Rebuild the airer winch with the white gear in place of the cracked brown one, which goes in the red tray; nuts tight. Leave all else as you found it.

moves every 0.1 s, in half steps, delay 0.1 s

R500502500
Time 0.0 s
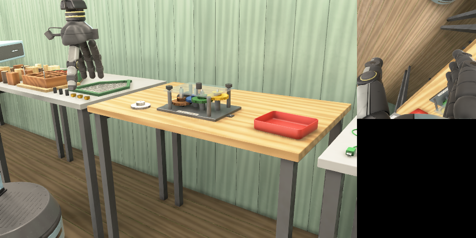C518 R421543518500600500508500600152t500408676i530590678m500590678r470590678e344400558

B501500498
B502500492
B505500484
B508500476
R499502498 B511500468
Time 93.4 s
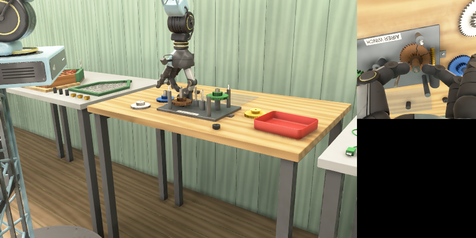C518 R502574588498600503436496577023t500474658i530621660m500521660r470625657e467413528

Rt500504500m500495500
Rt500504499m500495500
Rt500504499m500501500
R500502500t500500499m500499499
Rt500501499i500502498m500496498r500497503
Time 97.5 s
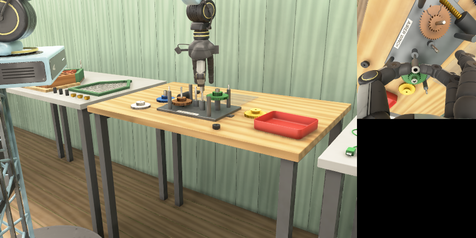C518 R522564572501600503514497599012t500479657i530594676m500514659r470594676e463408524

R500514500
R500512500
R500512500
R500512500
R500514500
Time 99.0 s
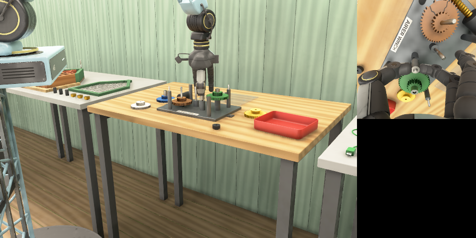C518 R522573572501600503514496599012t500479657i530594676m500514659r470594676e467413526

R500512500
hold
R500504500
R500502500
hold
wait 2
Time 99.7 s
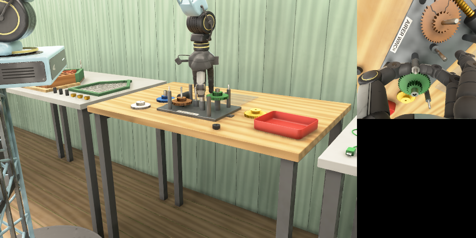C518 R522574572501600503514496599013t500479657i530594676m500515660r470594676e468414527

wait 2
Rt500502499m500496498
Rt500501500m500499500
Rt500499500m500501500
hold
Rt500499500m500501500
Rt500498500m500501500
Rt500495500i500502499m500505500r500502499
R500500500500498500500t500490502i500514493m500511500r500516492
R500484500t500489500i500517491m500513500r500520489
R497468502500496500500t500490500i500520488m500512500
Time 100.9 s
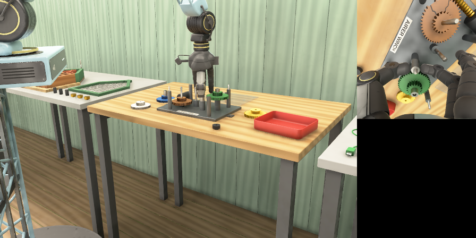C518 R522574572501600503513497599027t500472658i530602673m500523660r470603672e467413526

R483452511500484500500t500495499i500515490r500516489
R469448522500466500500t500498500i500512491r500511492
R452462536500446500500i500509493r500509493
R439484546501434502500
R437508550501430502500r500503497
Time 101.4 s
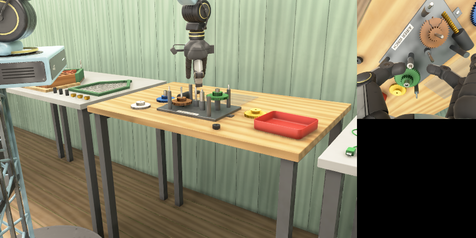C518 R515563577500600504485496599044t500465657i530623658m500532660r470622659e462407523

R440522548500432500500
R449540540500444500500
R460558530500458500500r500503497
R478568517501476502500
R492566505
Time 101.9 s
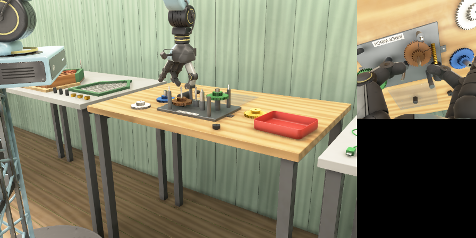C518 R502572587498600503440497580044t500465658i530625657m500532660r470622659e466413528

R499554498
R500542500500500500500
R500522500
hold
hold
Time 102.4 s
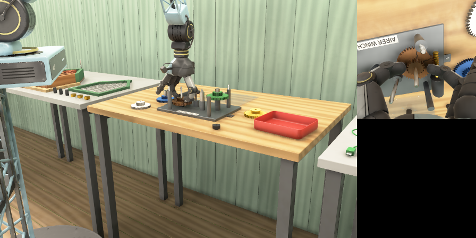C518 R501582588497600503438496578044t500465658i530625657m500532660r470622659e470418531

hold
R501504502t500503500m500499500r500502498
Rt500507500m500495500
Rt500510500m500492500
Rt500511500m500489500r500503497
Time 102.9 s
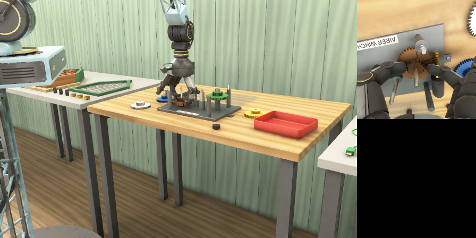C518 R501582588498600503438496578038t500469658i530625657m500530660r470622660e470418532

Rt500499500m500499500r500503497
Rt500499499i500497502m500499499r500501499
Rt500501498i500493506m500496497r500497503
Ri500493506m500495497r500493505
Rt500506498i500492506m500493497r500492506
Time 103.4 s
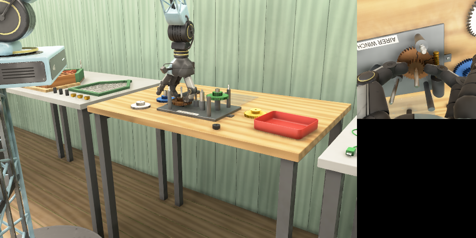C518 R501582588498600503438496578031t500471658i530620661m500525659r470619662e470418532

Ri500492506m500494498r500492506
R500498500i500492506r500492505
R500494500i500492505r500492505
R500490500i500492505m500494498r500495503
R500486500i500493504r500494503
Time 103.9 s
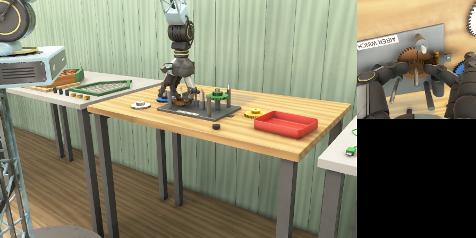C518 R501581588498600503438496578029t500472658i530608670m500525659r470606671e470417531

R500480500i500492504
R500472500r500495503
R500456500i500494503r500495502
R500442500i500494503
R498428501
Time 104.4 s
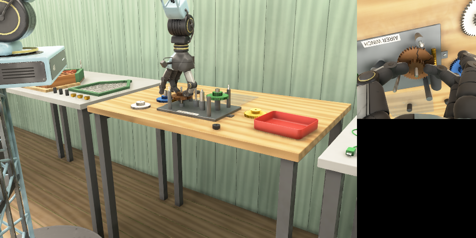C518 R502573588498600503438496579029t500472658i530599675m500525659r470598675e466412527

R502420499500502500500r500497501
R509420492500510500500
R520430480498522501500
R539454468499538503500
R553478456501552502500
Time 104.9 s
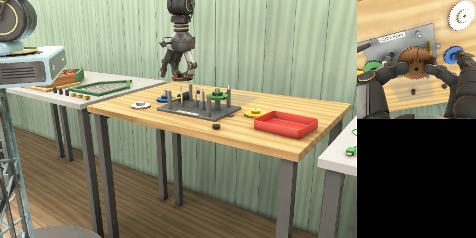C518 R503555586498600503444497583029t500472658i530595676m500525659r470595676e458403521

R567500445500564500500
R574510438500572500500
R579516435500578500500
R580518432500578500500
R579518435499578498500
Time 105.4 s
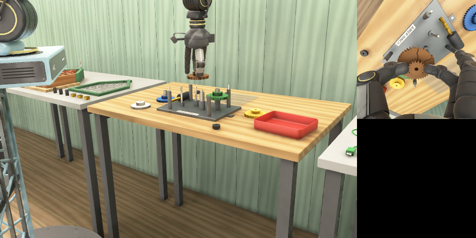C518 R520554572500600504498496600029t500472658i530595676m500525659r470595676e459403518

R579516435497578499500
R579516435497578499500
R580518432499578498500
R580518432499578498500
R579520435499578498500
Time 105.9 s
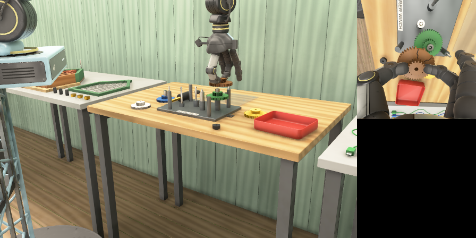C518 R541558555502600503563497577029t500473658i530595676m500525659r470595676e465409520

R580522436499578498500
R579524435499578498500
R578522433499578498500
R578522433499578498500
R579524435499578498500
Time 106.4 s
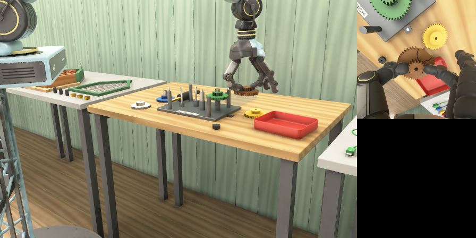C518 R563563536503600500599497511029t500472658i530595676m500525659r470595676e475422522

R579524435499578498500
R579522435499576498500
R574522438499574498500
R565532446499564498500
R551542458501550497500
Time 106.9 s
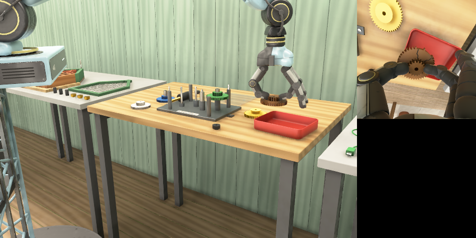C518 R583569520502600498584497446029t500473658i530595676m500525659r470595676e486439523

R532546472501532497500
R515542486499516498500
R505526497499506498500
hold
hold
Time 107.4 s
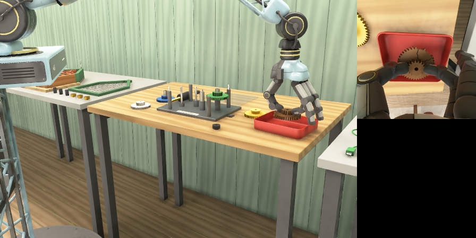C518 R589578515502600497571496430029t500473658i530595676m500525659r470595676e490447523

hold
R501508497500502500500
R500514493500504500500
R498524494
R499532498
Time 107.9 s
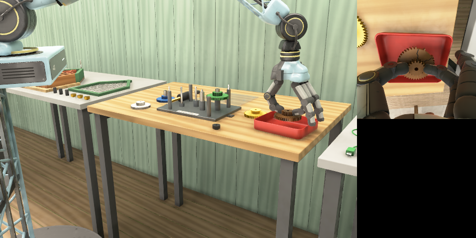C518 R589579514503600497570496429029t500473658i530595676m500525659r470595676e491449523

R500538500
R502538499
R500530500
R498520501
R500510500
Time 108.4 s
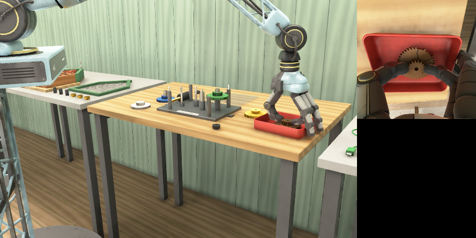C518 R589587514503600497570496429029t500473658i530595676m500525659r470595676e493453523

hold
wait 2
Rt500503499m500495498
R497504499t500501500m500498500
Rt500499500m500500501
Rm500501500
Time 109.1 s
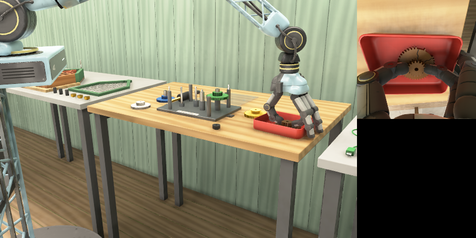C518 R589588514503600497570496429031t500472657i530595676m500526660r470595676e493453523

R500504500t500499500
R500500500t500499500m500501500
R500486500t500496500m500503500
R500468500t500493501i500510495m500506500r500509496
R498442501t500494500i500517491r500520489
R495430503500496500500t500497500i500519489m500503500r500520488
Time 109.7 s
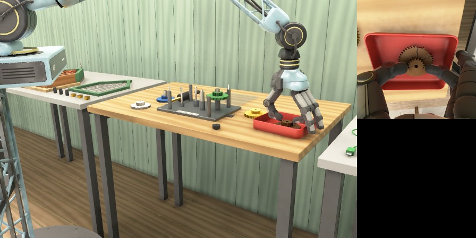C518 R589581514503600497570496429041t500467658i530603673m500531660r470603672e491449523

R480430513500490500500t500499500i500516489r500516489
R461444525500480500500i500512491r500512491
R441462541500470500500i500510492r500509493
R425478550498462501500i500507494r500506495
R413488556499458503500
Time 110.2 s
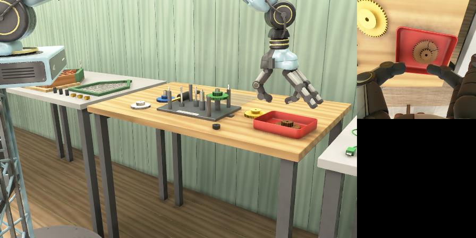C518 R578568522504600498583495444043t500465658i530623658m500532660r470623658e482432525

R407488560499454503500
R404488562501452502500i500503497
R404488562501452502500
R405490563501454502500
R407490562499454503500
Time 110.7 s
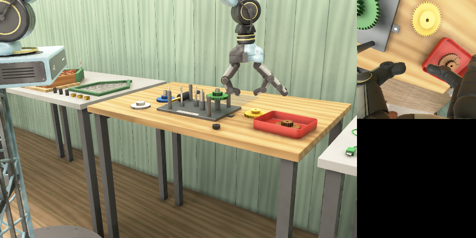C518 R554565537505600500598495483043t500465658i530622659m500532660r470624657e469416527

R404490562499452503500
R404488562501452502500
R406488561501452502500
R406488561500454500500
R405492563498454501500
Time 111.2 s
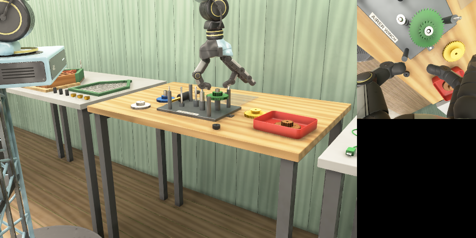C518 R532562552505600501598495521043t500465658i530622659m500532660r470624657e460406529

R405492563499454503500
R406498561499452503500
R406500561501452502500
R404504562501452502500
R409506561501454502500
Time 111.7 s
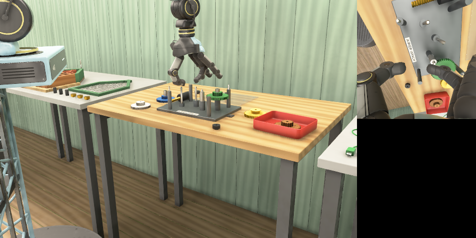C518 R505561569504600502577496563043t500465658i530622659m500532660r470624657e448398533

R413514556501458502500
R419518555501460502500
R418526553500458500500
R414534558500456500500
R409536558500456500500
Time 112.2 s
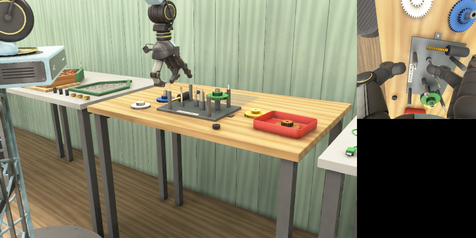C518 R483566584503600503548496588043t500465658i530622659m500532660r470624657e443397541

R409536558499456503500
R411536557501456502500
R414538555501456502500
R429540548500462500500
R443546537500472500500
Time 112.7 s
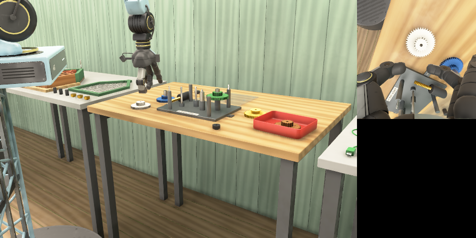C518 R461575598501600503512496599043t500465658i530622659m500532660r470624657e440401555

R465550523500484500500
R484546508501492502500
R497528502
hold
R500502500
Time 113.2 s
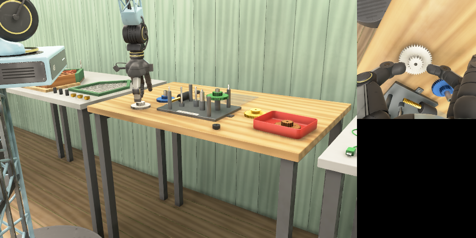C518 R457583601500600504504496600043t500465658i530622659m500532660r470624657e442407562

hold
R500504500
R500514500
R500526500
R502530499
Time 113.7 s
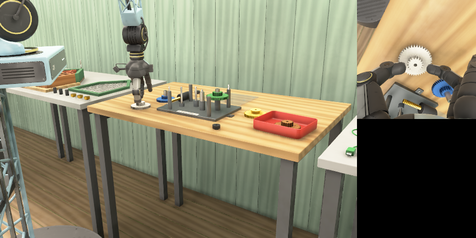C518 R457586601500600504504496600043t500465658i530622659m500532660r470624657e443409564

R500524500
R500514500
hold
hold
hold
R499502498t500505500i500502498m500497500
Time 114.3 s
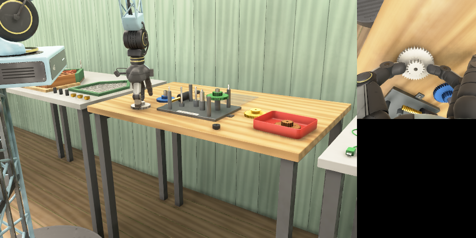C518 R457589601500600504504496600043t500465658i530622659m500532660r470624657e444411566

Rt500508500m500493500
Rt500511500m500490500
Rt500503500i500503497m500497500
Ri500502498m500499499r500498501
Rt500501498i500499501m500496497r500493506
Rt500502498i500495504m500493497r500493506
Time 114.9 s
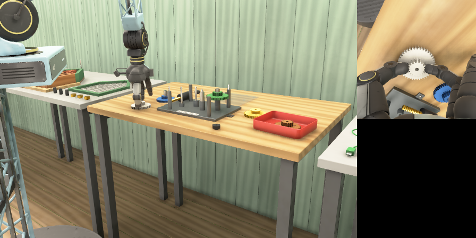C518 R457589601500600504504496600032t500472658i530621661m500527660r470623658e443411566

Ri500492506r500492506
R500500500t500504499i500492506m500493498r500492506
Rt500505499i500492506r500492506
R500498500i500492505r500492505
R500496500i500494504m500493498r500492505
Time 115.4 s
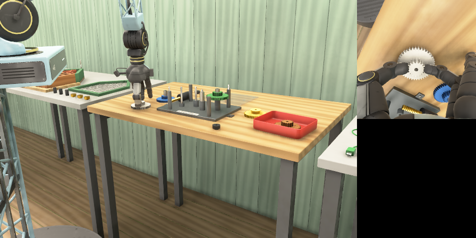C518 R457589601500600504504496600030t500472657i530611668m500525659r470611667e443411566

R500492500i500498501r500492505
R500490500i500497502r500492505
R500486500r500492504
R500480500
R503472498500498500500
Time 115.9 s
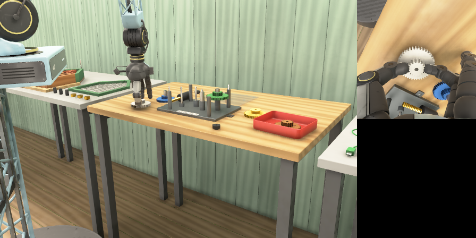C518 R457586601500600504504496600029t500472658i530604672m500525660r470599675e442408564

R511464495500494500500r500497501
R531452489500486500500
R550444485500478500500
R568436480500470500500e511464414
R577432476500466500500e501466421
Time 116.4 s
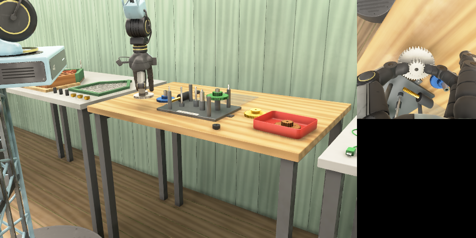C518 R464574599500600504492496600029t500472658i530603673m500525660r470595676e444401549

R577430476500466500500e500468422
R576434477500466500500e505476423
R576440477501466502500e510484427
R577446479501466502500e513490435
R576462477500466500500e519500445
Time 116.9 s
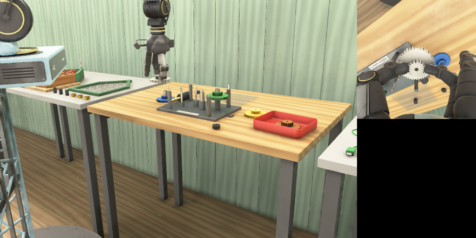C518 R484556593499600504462496592029t500472658i530603673m500525660r470595676e447396531

R574482478500468500500
R566516481500470500500
R556540483500476500500
R533552488499484498500
R516548495
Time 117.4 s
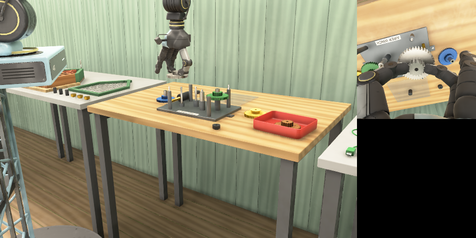C518 R500557588497600503440496580029t500472658i530603673m500525660r470595676e458403525

R500530500
hold
R500502500
hold
hold
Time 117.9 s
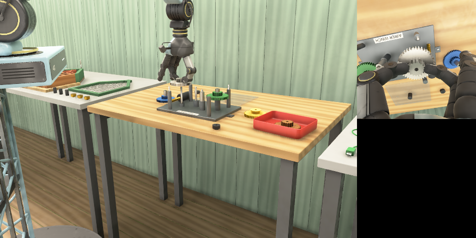C518 R501562588498600503438496579029t500472658i530603673m500525660r470595676e459405526

R499506498
R501510497
R501512497
R502512499
R502512499
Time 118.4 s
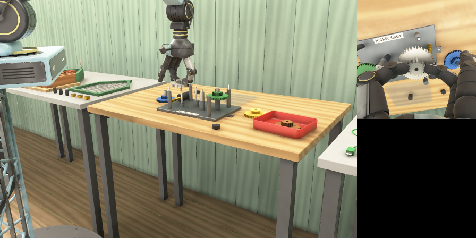C518 R501564587498600503439496579029t500472658i530603673m500525660r470595676e460406527

R502512499
R500512500
R498514501
R500514500
R500514500
